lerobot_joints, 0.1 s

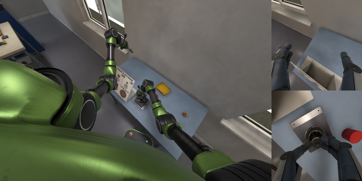R joints -35 26 57 33 -89 78, 488 122 955, 8 -8 -99, 70 -70 11, 21, tips 0 -19 144, 12 19 146, -12 18 146. L joints 21 42 77 37 -97 67, 770 416 1261, 57 21 -80, 5 -97 -22, 126, tips 0 75 145, 12 -74 147, -12 -74 147. Torso joints 841. Camera 94 28 1829, 45 18 -87, 38 -93 0
{"right_j1.pos": -35.2, "right_j2.pos": 26.2, "right_j3.pos": 57.1, "right_j4.pos": 32.9, "right_j5.pos": -89.3, "right_j6.pos": 78.0, "right_grip.pos": 17, "right_thumb_x.pos": 0.0, "right_thumb_y.pos": -19.3, "right_thumb_z.pos": 144.1, "right_index_x.pos": 11.5, "right_index_y.pos": 18.9, "right_index_z.pos": 146.2, "right_middle_x.pos": -11.5, "right_middle_y.pos": 18.5, "right_middle_z.pos": 145.6, "left_j1.pos": 21.1, "left_j2.pos": 41.6, "left_j3.pos": 76.7, "left_j4.pos": 37.5, "left_j5.pos": -96.8, "left_j6.pos": 67.4, "left_grip.pos": 100, "left_thumb_x.pos": 0.0, "left_thumb_y.pos": 75.2, "left_thumb_z.pos": 145.4, "left_index_x.pos": 11.5, "left_index_y.pos": -74.1, "left_index_z.pos": 146.5, "left_middle_x.pos": -11.5, "left_middle_y.pos": -74.1, "left_middle_z.pos": 146.5, "t1.pos": 840.9}

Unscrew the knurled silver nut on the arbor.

{"right_j1.pos": -36.4, "right_j2.pos": 32.9, "right_j3.pos": 45.8, "right_j4.pos": 23.9, "right_j5.pos": -102.9, "right_j6.pos": 45.2, "right_grip.pos": 5, "right_thumb_x.pos": 0.0, "right_thumb_y.pos": 8.8, "right_thumb_z.pos": 130.1, "right_index_x.pos": 11.5, "right_index_y.pos": -4.3, "right_index_z.pos": 136.5, "right_middle_x.pos": -11.5, "right_middle_y.pos": -3.6, "right_middle_z.pos": 136.4, "left_j1.pos": 21.2, "left_j2.pos": 41.8, "left_j3.pos": 76.3, "left_j4.pos": 37.5, "left_j5.pos": -96.7, "left_j6.pos": 67.2, "left_grip.pos": 100, "left_thumb_x.pos": 0.0, "left_thumb_y.pos": 75.2, "left_thumb_z.pos": 145.4, "left_index_x.pos": 11.5, "left_index_y.pos": -74.1, "left_index_z.pos": 146.5, "left_middle_x.pos": -11.5, "left_middle_y.pos": -74.1, "left_middle_z.pos": 146.5, "t1.pos": 840.7}
